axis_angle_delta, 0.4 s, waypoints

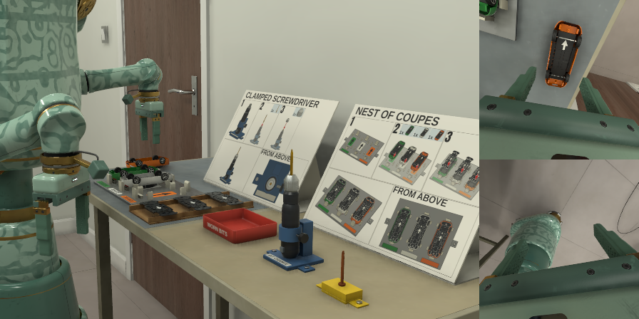R 309 -278 66, -1 0 -100, 0 -100 0, 110. L 93 589 102, 0 0 -100, -77 64 0, 74. Base. Camera 875 -1180 406, -26 95 -19, 96 26 0

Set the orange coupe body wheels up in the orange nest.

left position: -0.8 -0.6 -6.7; rotation: 0.37 0.69 0.62 0.9
